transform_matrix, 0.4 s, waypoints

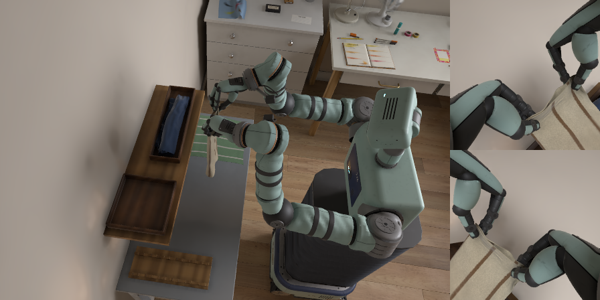R 586 -28 1370, 43 28 -86, 87 13 48, 0, tips 14 27 104, 18 37 104, 6 38 106. L 589 61 1373, 42 -29 -86, -86 17 -48, 0, tips 13 -24 104, 17 -37 103, 3 -36 104. Base. Camera 512 611 2111, 3 -55 -83, -99 -11 4
right matrix: -0.245 0.868 0.432 0.586 0.952 0.132 0.276 -0.028 0.182 0.479 -0.859 1.370; gripper: 0.000; thumb: 0.014 0.027 0.104; index: 0.018 0.037 0.104; middle: 0.006 0.038 0.106
left matrix: -0.288 -0.861 0.420 0.589 -0.941 0.173 -0.290 0.061 0.177 -0.479 -0.860 1.373; gripper: 0.000; thumb: 0.013 -0.024 0.104; index: 0.017 -0.037 0.103; middle: 0.003 -0.036 0.104
base: 0.000 0.000 0.000

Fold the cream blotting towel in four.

right matrix: -0.244 0.871 0.427 0.594 0.953 0.135 0.270 -0.019 0.178 0.473 -0.863 1.366; thumb: 0.014 0.043 0.099; index: 0.016 0.028 0.099; middle: 0.004 0.032 0.102
left matrix: -0.286 -0.864 0.415 0.596 -0.940 0.170 -0.295 0.070 0.184 -0.475 -0.861 1.368; thumb: 0.013 -0.030 0.103; index: 0.017 -0.034 0.102; middle: 0.003 -0.035 0.104
base: 0.056 0.070 0.000
